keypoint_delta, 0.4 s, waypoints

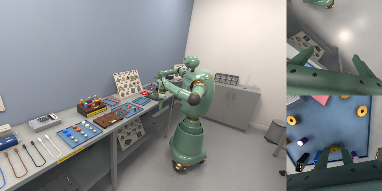R 270 603 1888, -1 100 -1, 54 1 84, 34. L 181 504 1066, -1 100 0, -7 0 -100, 110. Base. Camera 627, 2 37 93, 100 -7 0

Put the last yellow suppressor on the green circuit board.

R500500500518501528481500472 B500500500
